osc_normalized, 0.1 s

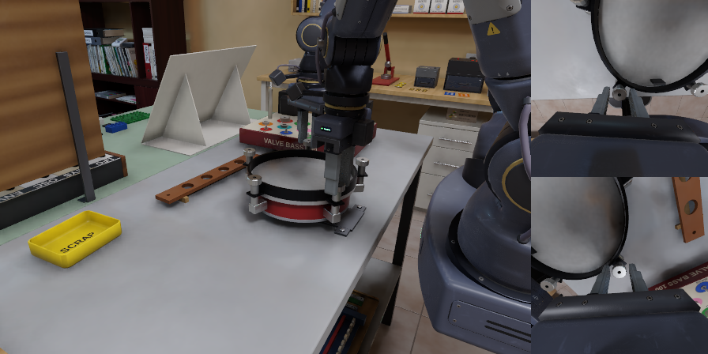R 457 -106 106, 0 0 -100, 89 -45 -1, 34. L 320 84 107, 0 0 -100, -13 -99 0, 35. Base. Camera 142 644 369, 45 -79 -40, -87 -50 1

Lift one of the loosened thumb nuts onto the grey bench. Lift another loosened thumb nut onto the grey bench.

[-0.003, -0.002, 0.000, 0.001, -0.001, -0.056, 0.74, -0.003, 0.002, 0.000, -0.004, 0.005, -0.070, 0.74, 0.000, 0.000, 0.000]
